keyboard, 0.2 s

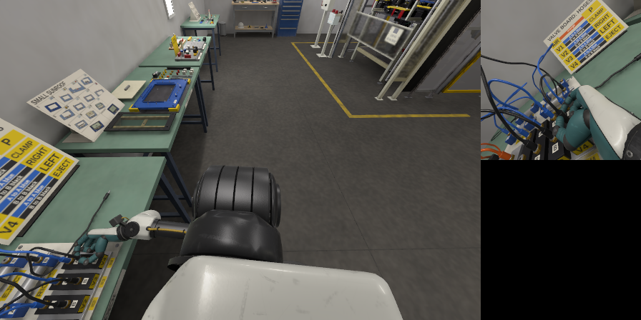R -510 598 94, -48 20 -86, -87 0 49, 1, tips 19 36 106, 18 58 107, 7 45 63, -10 43 55, -22 42 50. Base. Head -85 49. Camera 680, 0 75 66, 100 0 0

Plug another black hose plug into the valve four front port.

> x1
